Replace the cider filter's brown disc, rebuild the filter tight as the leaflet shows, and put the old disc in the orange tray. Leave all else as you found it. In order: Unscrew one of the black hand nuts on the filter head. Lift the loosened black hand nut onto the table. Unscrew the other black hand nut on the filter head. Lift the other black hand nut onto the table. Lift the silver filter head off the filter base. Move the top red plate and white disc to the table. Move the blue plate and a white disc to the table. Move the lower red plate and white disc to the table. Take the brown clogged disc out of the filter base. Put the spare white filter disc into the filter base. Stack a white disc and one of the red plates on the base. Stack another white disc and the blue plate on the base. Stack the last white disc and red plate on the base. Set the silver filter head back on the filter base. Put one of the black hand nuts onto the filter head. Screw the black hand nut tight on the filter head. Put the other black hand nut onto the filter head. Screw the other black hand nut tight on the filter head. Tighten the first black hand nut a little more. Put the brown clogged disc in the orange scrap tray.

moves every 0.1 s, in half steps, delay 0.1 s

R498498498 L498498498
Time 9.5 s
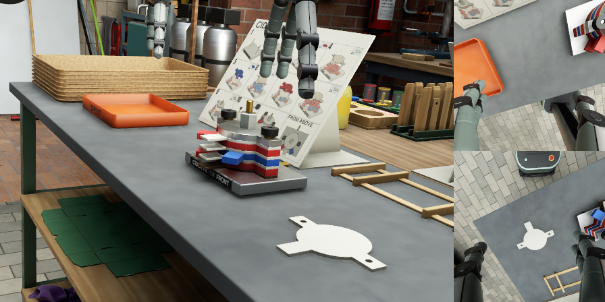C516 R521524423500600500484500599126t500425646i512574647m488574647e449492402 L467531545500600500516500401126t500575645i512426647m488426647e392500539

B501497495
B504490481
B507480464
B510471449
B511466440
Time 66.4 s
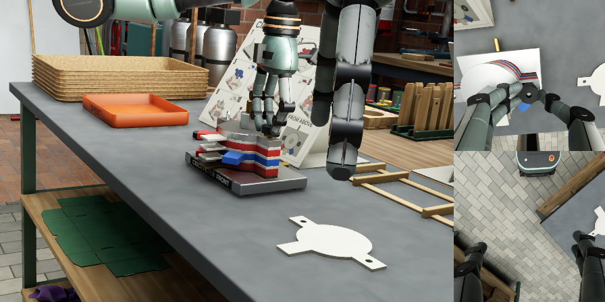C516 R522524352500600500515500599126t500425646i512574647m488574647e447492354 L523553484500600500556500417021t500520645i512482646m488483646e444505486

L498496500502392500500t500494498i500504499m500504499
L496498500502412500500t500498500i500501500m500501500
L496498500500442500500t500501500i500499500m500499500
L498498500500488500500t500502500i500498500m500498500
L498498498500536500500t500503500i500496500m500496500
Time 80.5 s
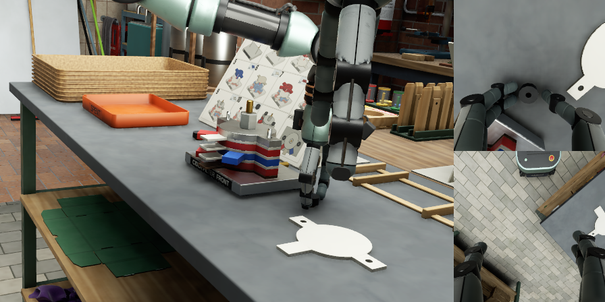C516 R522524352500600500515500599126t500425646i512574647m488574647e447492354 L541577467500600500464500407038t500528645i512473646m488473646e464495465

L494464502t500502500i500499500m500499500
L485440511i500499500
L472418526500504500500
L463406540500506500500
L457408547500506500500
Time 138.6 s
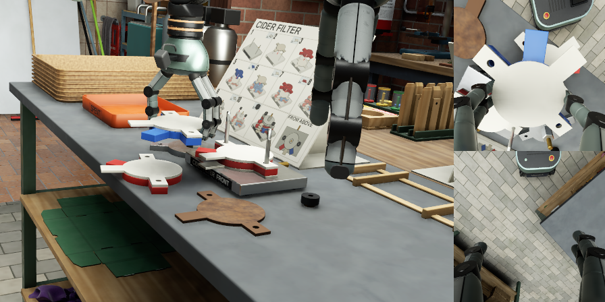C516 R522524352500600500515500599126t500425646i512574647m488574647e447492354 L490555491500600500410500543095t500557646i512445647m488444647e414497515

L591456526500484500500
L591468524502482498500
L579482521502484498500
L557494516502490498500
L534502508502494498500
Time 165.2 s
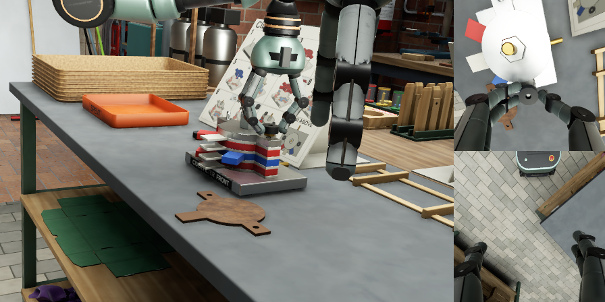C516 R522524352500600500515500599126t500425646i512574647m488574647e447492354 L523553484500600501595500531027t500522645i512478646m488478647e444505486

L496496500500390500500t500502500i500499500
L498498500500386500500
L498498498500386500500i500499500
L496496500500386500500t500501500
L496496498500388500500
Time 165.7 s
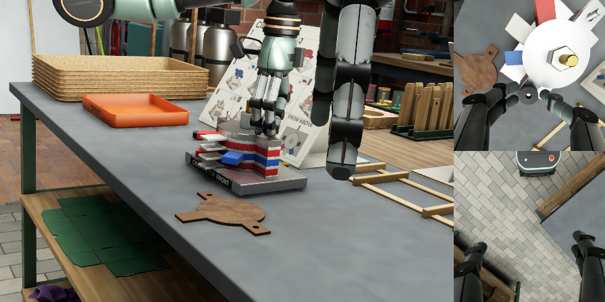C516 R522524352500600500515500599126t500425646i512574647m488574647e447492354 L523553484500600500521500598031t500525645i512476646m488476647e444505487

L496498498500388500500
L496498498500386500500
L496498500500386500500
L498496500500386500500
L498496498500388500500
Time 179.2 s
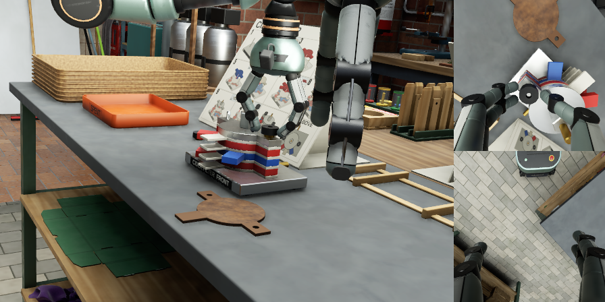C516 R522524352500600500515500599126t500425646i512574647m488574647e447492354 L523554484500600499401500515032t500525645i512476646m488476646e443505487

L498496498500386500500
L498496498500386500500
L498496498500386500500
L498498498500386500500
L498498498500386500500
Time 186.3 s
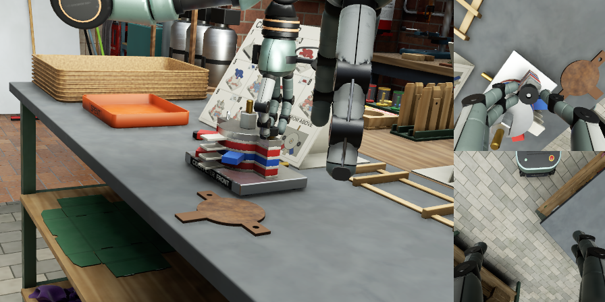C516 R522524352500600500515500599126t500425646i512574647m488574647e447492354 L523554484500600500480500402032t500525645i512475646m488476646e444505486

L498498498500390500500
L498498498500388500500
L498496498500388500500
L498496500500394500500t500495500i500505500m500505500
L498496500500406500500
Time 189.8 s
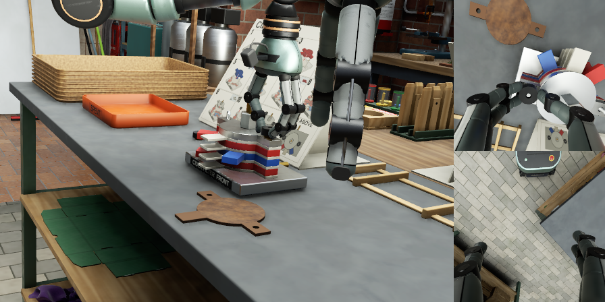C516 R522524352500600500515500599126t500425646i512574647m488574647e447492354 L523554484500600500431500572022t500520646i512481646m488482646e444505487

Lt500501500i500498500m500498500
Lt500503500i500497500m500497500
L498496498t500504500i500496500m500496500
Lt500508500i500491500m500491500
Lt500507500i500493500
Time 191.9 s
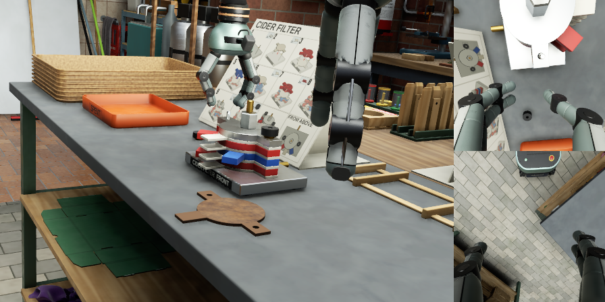C516 R522524352500600500515500599126t500425646i512574647m488574647e447492354 L502555534500600499414500449041t500530646i512471647m488471647e423483524

L456548599500422500500
L461540586500434500500
L470528564502448500500
L477518541502466500500
L487508521502482498500
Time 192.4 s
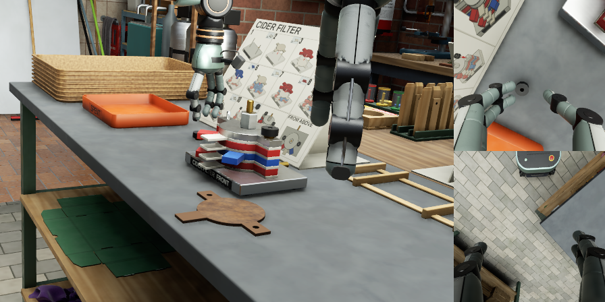C516 R522524352500600500515500599126t500425646i512574647m488574647e447492354 L492566557500600499459499409041t500530646i512471647m488471647e424483524

L494502508502492500500
hold
hold
hold
hold
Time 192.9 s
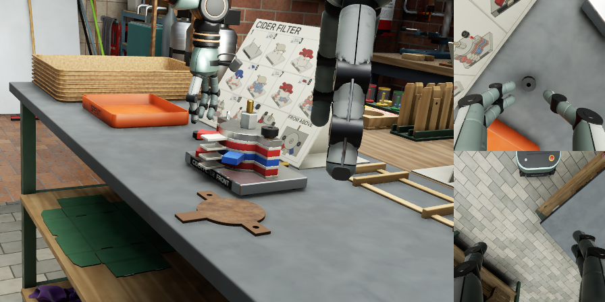C516 R522524352500600500515500599126t500425646i512574647m488574647e447492354 L491567559500600500465500406041t500530646i512471647m488471647e424483524

hold
L496500498500472498500
L498504498500440498500
L498506500500420500500
L498508498500414500500
L500520498500428500500
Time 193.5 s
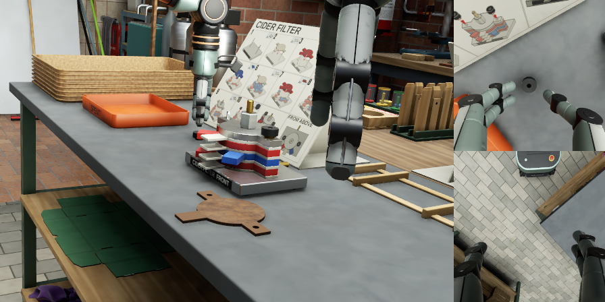C516 R522524352500600500515500599126t500425646i512574647m488574647e447492354 L491569559500600500518500402041t500530646i512471647m488471647e425484523

L498530498502450500500
L498530498502474500500
L498524498t500496500i500504500m500505500
L498514498t500490500i500510500
L496506498t500495500i500506500m500505500
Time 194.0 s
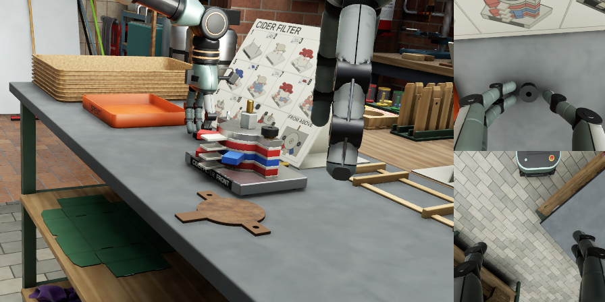C516 R522524352500600500515500599126t500425646i512574647m488574647e447492354 L492577559500600500541500409034t500526646i512475647m488475647e429488518

L496500498500500500500t500495500i500505500m500505500
Lt500497500i500504500m500505500
Lt500495499i500503499m500503499
Lt500485495i500511497m500510497
Lt500484494i500512496m500511496
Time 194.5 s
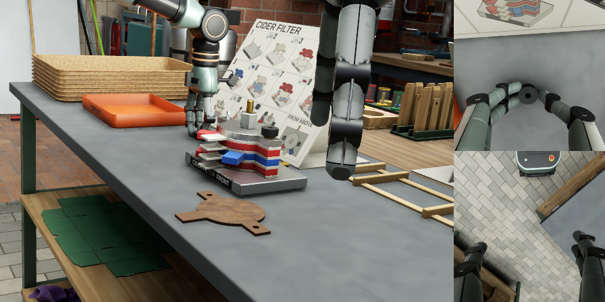C516 R522524352500600500515500599126t500425646i512574647m488574647e447492354 L492577559500600500541500409022t500519645i512481646m488480646e430488518

L498486498t500487495
L499472492500496498500m500511497
L506456468500484498500t500489496i500510497
L514446441500472500500i500509497m500510497
L521438421500464500500t500490496m500509497
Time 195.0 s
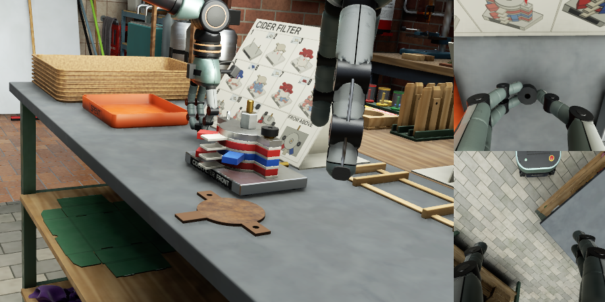C516 R522524352500600500515500599126t500425646i512574647m488574647e447492354 L494569552500600501551500414020t500518645i512482646m488480646e423486522

L526432411500458500500
L526432409498456500500t500491497i500508498
L526432405498454500500m500508498
L524434407498454500500
L526440409498456500500i500507498
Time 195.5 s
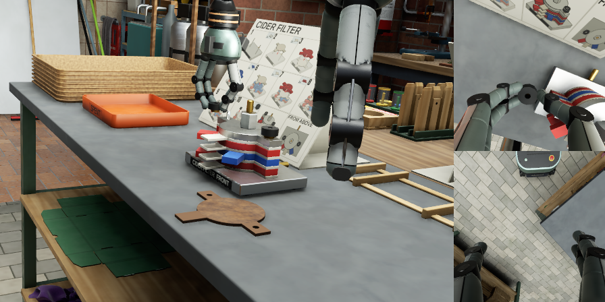C516 R522524352500600500515500599126t500425646i512574647m488574647e447492354 L501552528500600501581500441021t500519645i512482646m488480646e422483524

L523462419500460500500t500492497m500507498
L518486433500468500500i500506498
L511502457498480500500t500493498m500506498
L503506480498490500500i500505498
L498504494
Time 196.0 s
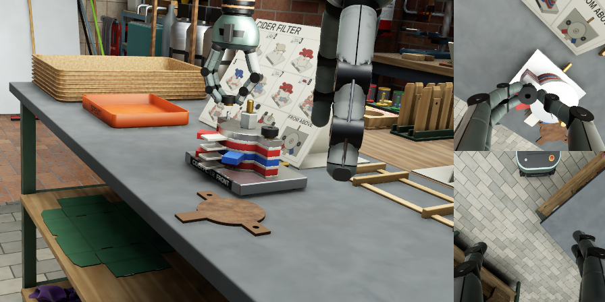C516 R522524352500600500515500599126t500425646i512574647m488574647e447492354 L506548513500600500593500463021t500519645i512482646m488480646e426491517

Lt500493498
Li500505499m500505499
hold
hold
L498504500
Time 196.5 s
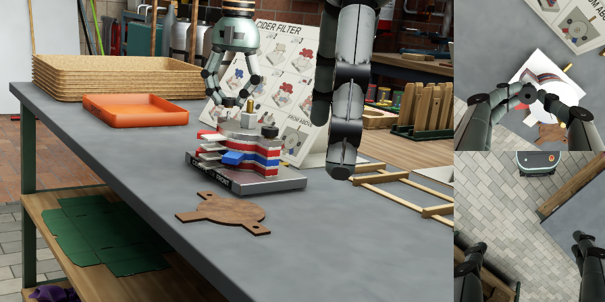C516 R522524352500600500515500599126t500425646i512574647m488574647e447492354 L506548513500600500593500463021t500519645i512481647m488480647e426491517

L498510502t500495499i500504499m500504499
L498510500t500496499i500503499m500503499
L498510500t500497499
L498510498t500497499i500502499m500502499
L496510498t500498499
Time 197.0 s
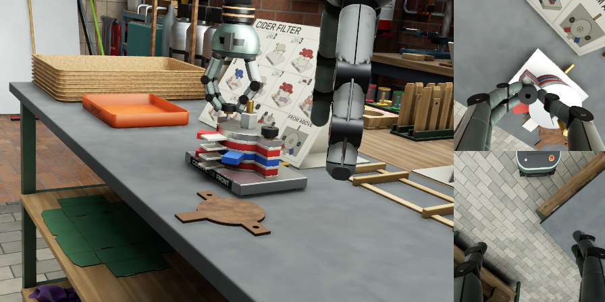C516 R522524352500600500515500599126t500425646i512574647m488574647e447492354 L506552513500600500593500463022t500520646i512481646m488480647e426493516

hold
L496500500t500496498i500503499m500503499
Lt500492498i500504499m500505499
Lt500489496i500507498m500507498
L496496500502504500500t500488496i500508498m500509498
L496496498502530500500t500489496i500507498m500507498
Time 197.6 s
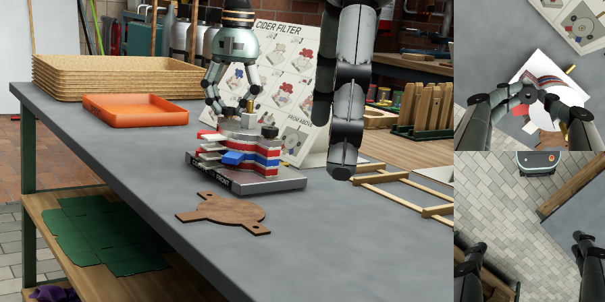C516 R522524352500600500515500599126t500425646i512574647m488574647e447492354 L506553513500600500592500462021t500519645i512482646m488481646e426493515

L496496498500562500500t500490496i500505498m500506498
L496496498500588500500t500492497m500505498
L496496498500604500500t500494498i500503499m500503499
L496496498500612500500
L496496498500614500500t500492497i500505499m500505498
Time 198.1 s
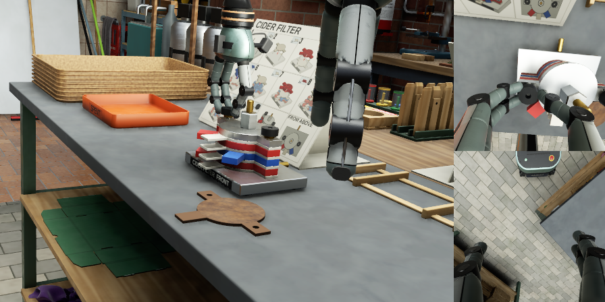C516 R522524352500600500515500599126t500425646i512574647m488574647e447492354 L506553513500600500536500407021t500520645i512482646m488480646e426493515

L496496498500616500500t500491497
L496496498500612500500
L496496498500614500500
L496496498500612500500
L496496500500614500500
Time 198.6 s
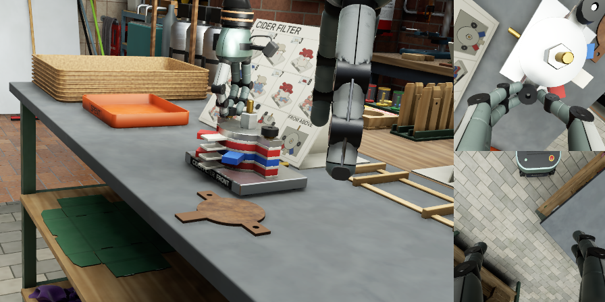C516 R522524352500600500515500599126t500425646i512574647m488574647e447492354 L506553513500600500436500423021t500519645i512482646m488480646e426493515

L496496500500616500500
L496496500500614500500t500493498m500505499
L496496500500614500500
L496496500500612500500
L496496500500612500500i500504499
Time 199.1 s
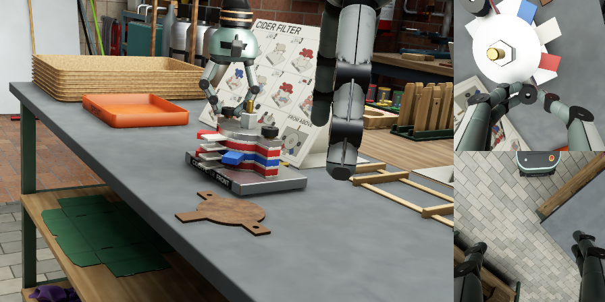C516 R522524352500600500515500599126t500425646i512574647m488574647e447492354 L505553513500600500402500521021t500519645i512482646m488480646e425493516

L498496500500612500500t500495498m500504499
L498496498500614500500i500503499m500503499
L498496498500614500500t500496499
L498498500500612500500
L498498500500612500500t500494498
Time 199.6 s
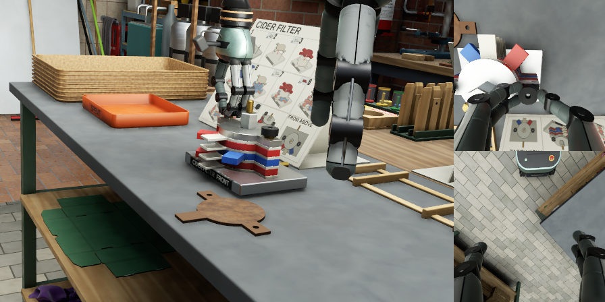C516 R522524352500600500515500599126t500425646i512574647m488574647e447492354 L505553514500600500470500595022t500520646i512482647m488480646e425493516

L498496498500614500500
L498496498500614500500t500495498
L498498498500614500500
L498498498500612500500
L498496498500614500500t500493498i500504499m500504499
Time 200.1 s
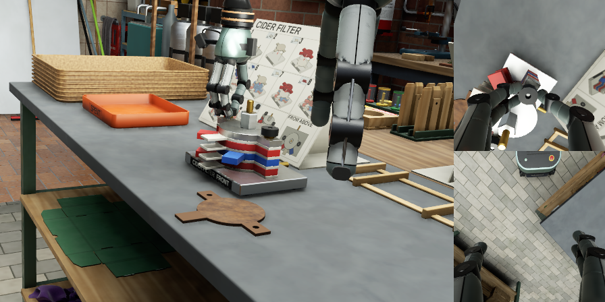C516 R522524352500600500515500599126t500425646i512574647m488574647e447492354 L506553514500600500570500572022t500520645i512482646m488480646e426493515

L498496498500610500500t500494498
L498498498500588500500t500497499i500501499m500501499
L496496498500562500500t500501500i500499500m500499500
L496496498500518500500t500502500i500498500m500498500
L496498496500478498500t500503500i500497500m500497500
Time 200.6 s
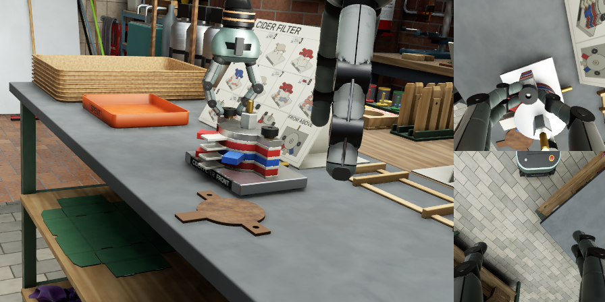C516 R522524352500600500515500599126t500425646i512574647m488574647e447492354 L506553514499600500599501514024t500522646i512481646m488480646e426493515

L496498496500436498500t500503500i500496500m500496500
L496496500502404500500t500503500
L496496500500390500500i500497500
L498498500500390500500
L496498500500388500500
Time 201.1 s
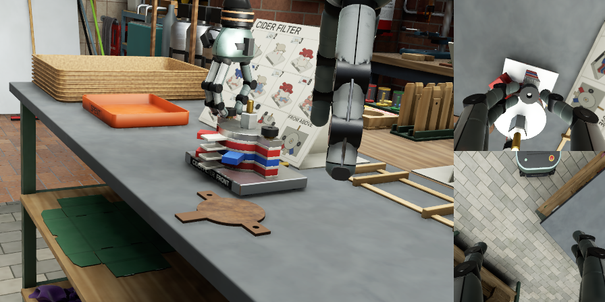C516 R522524352500600500515500599126t500425646i512574647m488574647e447492354 L506553513500600500555500584032t500525646i512476646m488476646e426493515

L496496498500388500500
L496496498500388500500
L496496498500386500500
L496498498500386500500
L498498500500388500500
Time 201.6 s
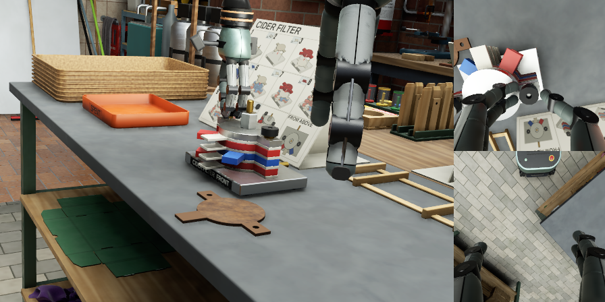C516 R522524352500600500515500599126t500425646i512574647m488574647e447492354 L505553513500600500454500589032t500525646i512476646m488476646e426493516

L498498498500388500500
L496496498500390500500
L496496498500388500500
L496496498500386500500
L498498498500388500500
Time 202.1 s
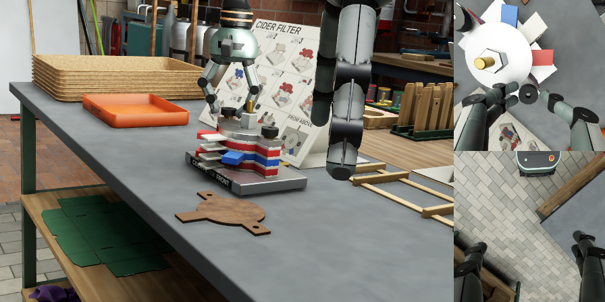C516 R522524352500600500515500599126t500425646i512574647m488574647e447492354 L505553513500600499400500503032t500525646i512476646m488476646e425493516

L498498498502386500500
L498496498502388500500
L498496496500388498500
L498496498500388498500
L498498498500388500500
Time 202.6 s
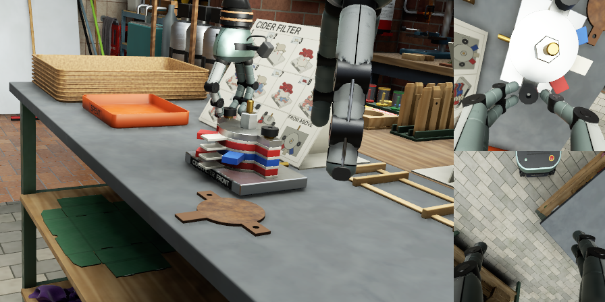C516 R522524352500600500515500599126t500425646i512574647m488574647e447492354 L505553513500600500449500414032t500525646i512476646m488476646e425493516

L498498498500386500500
L498498498500388500500
L498496500500386500500
L498496500500386500500
L498496500502386500500t500499500
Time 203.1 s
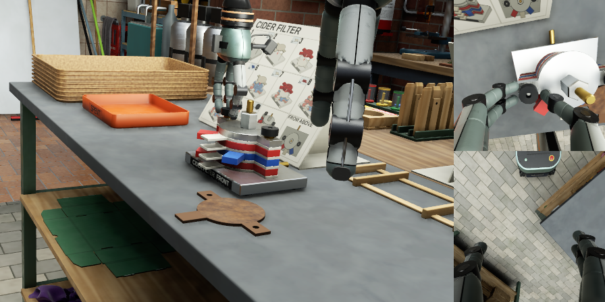C516 R522524352500600500515500599126t500425646i512574647m488574647e447492354 L506553513500600500551500414032t500525646i512476646m488476646e426493515

L498498498502396500500t500495500i500505500m500504500
L498498498500416500500
L498498500500444500500t500496500m500504500
L498496500500474500500i500501500m500501500
Lt500492497i500505498m500504498
